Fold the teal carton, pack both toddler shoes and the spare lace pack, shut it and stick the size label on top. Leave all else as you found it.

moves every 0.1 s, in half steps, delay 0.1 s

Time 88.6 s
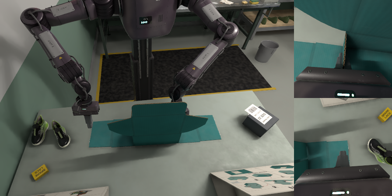C549 R424686363502594465400500493000e375588437 L533700365506586450401500489002e586605439

R464574500499500504500
R476560502
R486536502499500502500
R496514502
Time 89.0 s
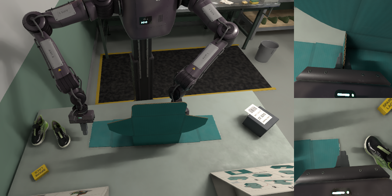C549 R415701363500594466400497494000e377591435 L533700365506586450401500489002e586605439

R500502503
hold
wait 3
R503498502
hold
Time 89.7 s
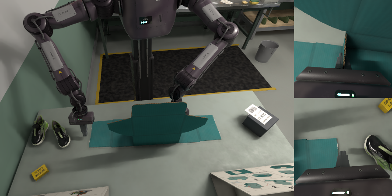C549 R414703363499594465400497494000e377592435 L533700365506586450401500489002e586605439

hold
hold
R500504503e506498489
R500512503
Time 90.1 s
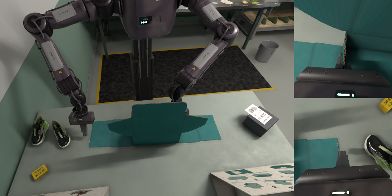C549 R414704363499594465400497494000e377592435 L533700365506586450401500489002e586605439

R502520501
R504526505502500501500
R503520502
R503514502
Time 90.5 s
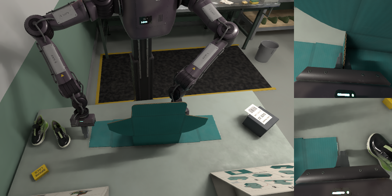C549 R414708363499594466400497494000e379593432 L533700365506586450401500489002e586605439

R510508503
R518504503
R522504504
R523504503
